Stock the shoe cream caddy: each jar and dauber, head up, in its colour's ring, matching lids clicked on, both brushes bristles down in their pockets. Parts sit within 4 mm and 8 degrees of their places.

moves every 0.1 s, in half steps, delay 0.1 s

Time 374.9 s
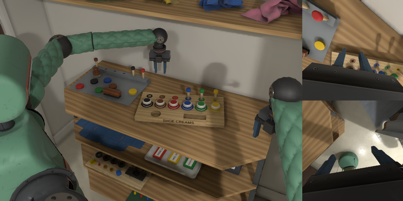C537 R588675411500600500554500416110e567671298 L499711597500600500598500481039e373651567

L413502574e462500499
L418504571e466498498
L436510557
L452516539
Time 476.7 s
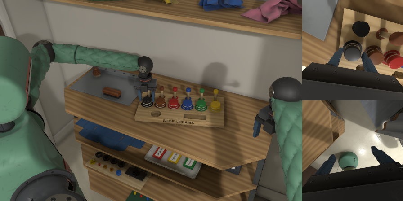C537 R588675411500600500553500416110e567670298 L483730553500600500598500482058e358656566

L499494496
L499482498
L499470498
L499474498
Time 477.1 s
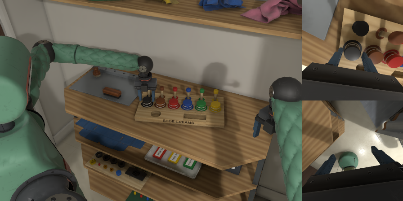C537 R588674411500600500554500416110e567670298 L483727553500600500598500482058e358656566

L500484497
hold
hold
L499496498500500500462
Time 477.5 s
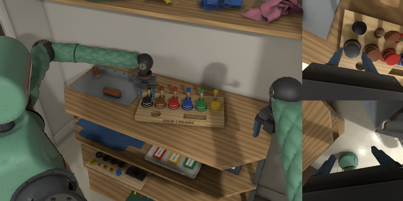C537 R588675411500600500553500416110e567670298 L483726553500600500598500482058e358655566

L498496497
hold
hold
hold
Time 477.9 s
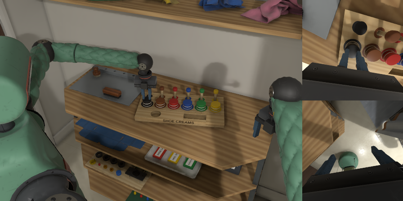C537 R588674411500600500554500416110e567670298 L483725553500600500598500482020e357655566

hold
L499498498
L499504498
L499510498
L500516497
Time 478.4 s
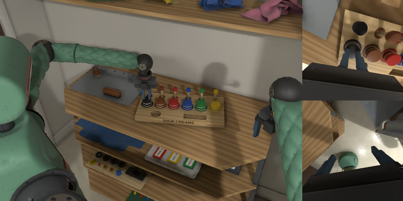C537 R588674411500600500553500416110e567670298 L483726553500600500598500482020e357656566

L500522497
L499528498
L499532498
L498534497500500500500
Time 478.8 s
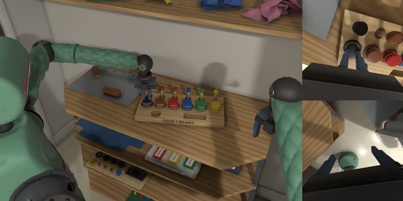C537 R588674411500600500554500416110e567670298 L483727553500600500598500482020e358656566

hold
hold
hold
L498516497
L498500497
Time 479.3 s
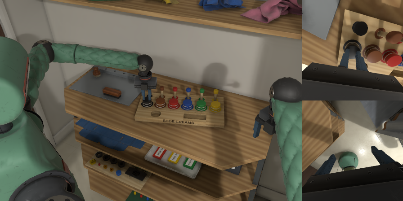C537 R588675411500600500554500416110e567671298 L483727553500600500598500482020e358656566

L498492497e508496501
L496486498e508494501
L478472507502492499500e487488500
L458466517500484500530
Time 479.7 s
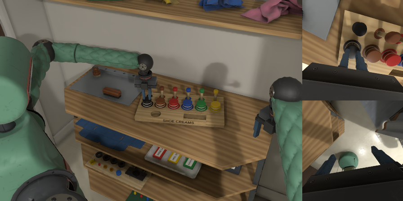C537 R588675411500600500553500416110e567671298 L482725554500600500599500483020e356655566

L447472526500474500500
L446486529500466500500
L450494526500462500500
L456496524500464500500
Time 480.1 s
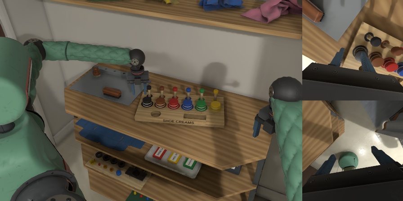C537 R588674411500600500553500415110e567671298 L471721560500600500600500505050e345653564

L459496522500464500500
L460498521500462500500
L459498519500462500500
L461498518500464500500
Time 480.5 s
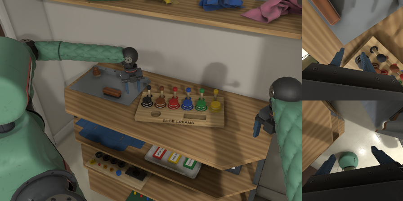C537 R588674411500600500553500416110e567671298 L463721564500600500595500531050e337652562

L460498521500462500500
L462498519500462500500
L462498519501462502500
L462500519501464502500
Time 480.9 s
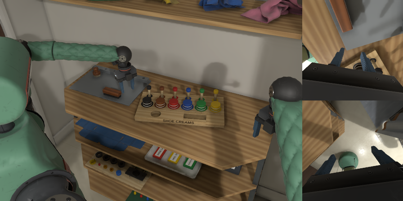C537 R588674411500600500553500416110e567671298 L455722569500600500583500555050e329651560

L459500522500462500500
L456500521500462500500
L456500521500464500500
L453502524500464500500
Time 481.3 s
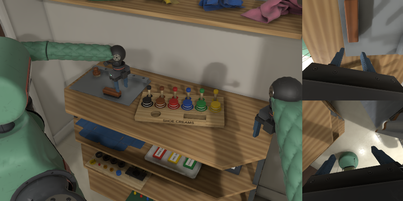C537 R588674411500600500553500416110e567671298 L446722574500600500566500575050e322650557

L446506529500464500500
L437508533500468500500
L444512528500480500500
L456516521
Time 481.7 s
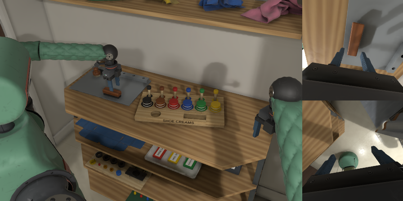C537 R588674411500600500553500416110e567671298 L435725581500600499548501588050e313648553

L476512511501498502500
hold
hold
hold
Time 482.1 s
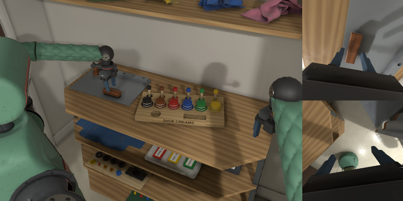C537 R588675411500600500553500416110e567671298 L432727582500600500547501588050e311648553

L502506499502496499500
L500516500
L500526500500496500500
L502528499
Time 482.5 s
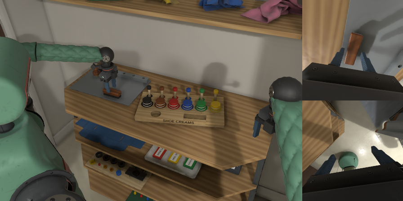C537 R588674411500600500554500416110e567671298 L432730583500600500545500589050e312648553

L500522497
L500514497
L498504497
hold
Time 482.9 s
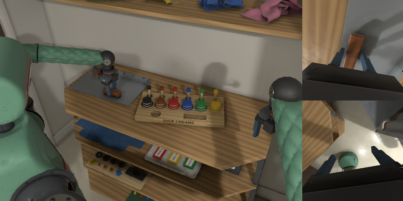C537 R588675411500600500553500416110e567671298 L432734583500600500545500589050e313649553

L499496498
L500496497500500500479
hold
hold
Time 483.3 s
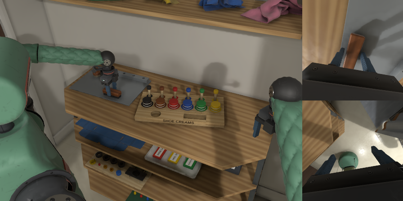C537 R588674411500600500553500416110e567671298 L432734583500600500545501589036e313649553

L499496498
hold
L499496498500500500493
L499496498500500500504
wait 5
L500488497
L502478493
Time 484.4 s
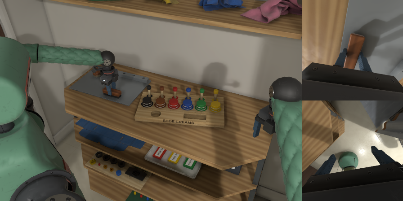C537 R588674411500600500553500416110e567671298 L432734583500600499545501589035e313649553

L518462478502504499500
L535452460502508499500
L549454449500520500500e542504521
L552466447500532500500e551502524
